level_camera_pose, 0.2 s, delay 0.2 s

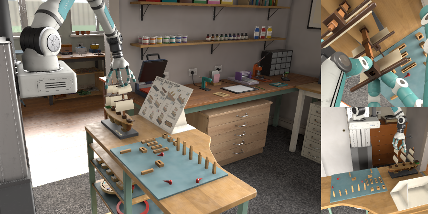R -208 394 1604, 16 99 -5, 54 -13 -83, 18, tips 0 -19 147, 89 -29 145, 11 13 146, -10 13 147, -89 -29 145. Base. Camera 703, 0 31 95, 100 -2 0
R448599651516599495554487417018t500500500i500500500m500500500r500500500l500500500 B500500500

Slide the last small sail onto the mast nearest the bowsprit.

R448599651516599495554487417003t500518490m503487495r498486495
